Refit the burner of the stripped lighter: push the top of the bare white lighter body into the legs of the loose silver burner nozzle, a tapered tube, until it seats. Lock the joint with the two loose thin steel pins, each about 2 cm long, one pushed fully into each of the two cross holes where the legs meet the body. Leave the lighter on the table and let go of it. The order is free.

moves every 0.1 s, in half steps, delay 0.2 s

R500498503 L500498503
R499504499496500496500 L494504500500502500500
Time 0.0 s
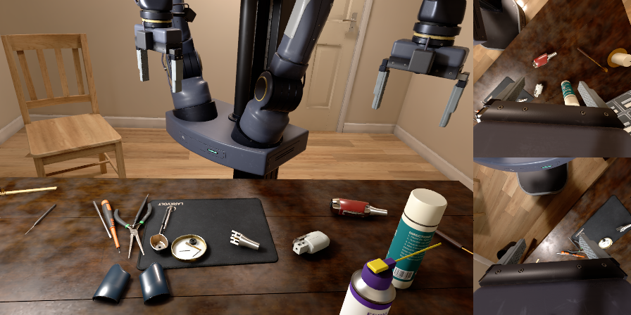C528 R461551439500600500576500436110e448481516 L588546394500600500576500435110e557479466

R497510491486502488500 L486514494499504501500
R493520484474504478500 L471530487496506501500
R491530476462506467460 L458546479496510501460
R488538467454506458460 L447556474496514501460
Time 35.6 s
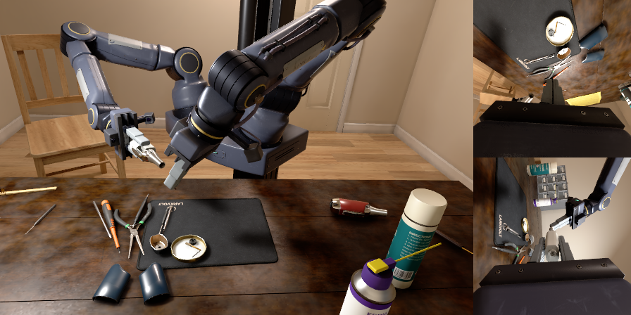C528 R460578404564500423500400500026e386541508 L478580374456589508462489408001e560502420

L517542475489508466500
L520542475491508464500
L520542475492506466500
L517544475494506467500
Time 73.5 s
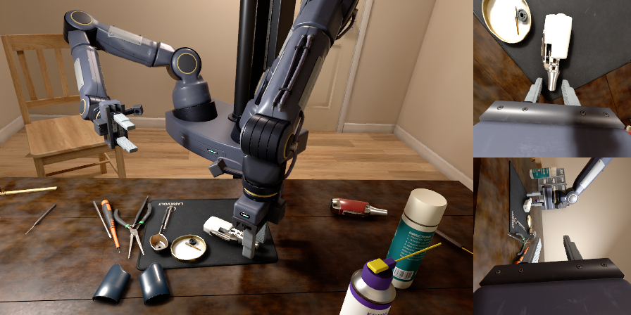C528 R449578417564500423500400500046e383534522 L519608367500600501550499586040e548499420

L500474503
L500448503e512484521
L500418503
L501404501
L500408503
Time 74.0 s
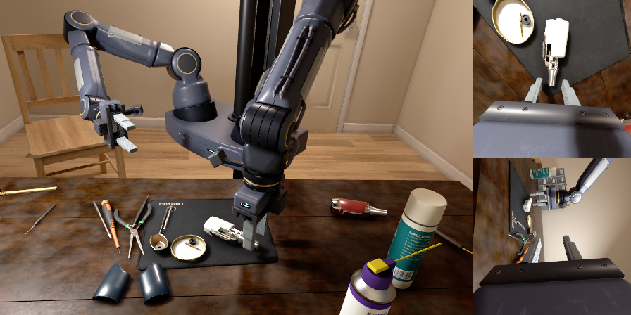C528 R449578417564500423500400500046e383534522 L519599368500600501550499586040e550496424

L501424501
L501446501
L500464500
L500480503
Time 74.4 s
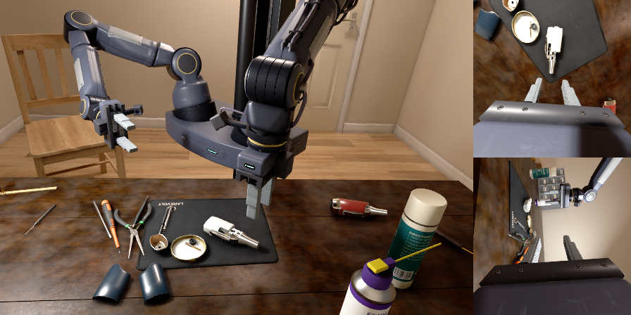C528 R449578418564500423500400500046e383534522 L519584368500600501550499586040e551492430

hold
hold
hold
hold
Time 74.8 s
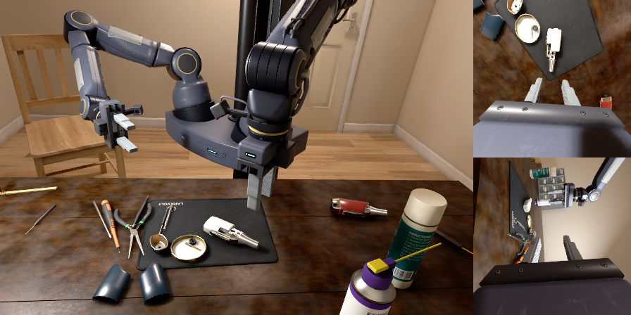C528 R449578417564500423500400500046e383534522 L519580368500600501550499586040e551491432

hold
hold
hold
hold
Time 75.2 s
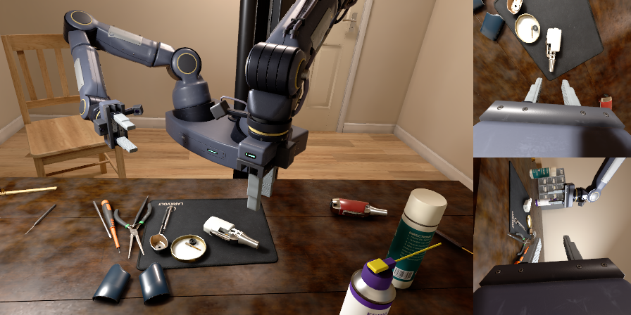C528 R449578417564500423500400500046e383534522 L519581368500600501550499586040e551491432

hold
hold
hold
hold
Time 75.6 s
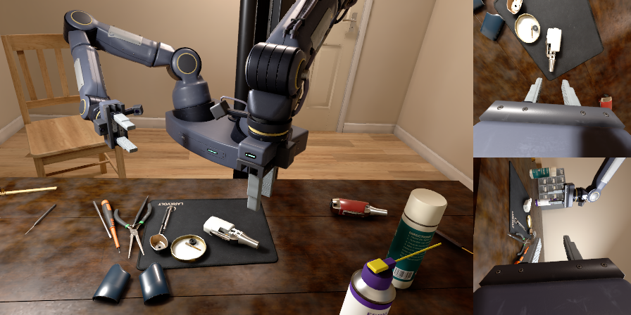C528 R449578417564500423500400500046e383534522 L519581368500600501550499586040e551491432

done
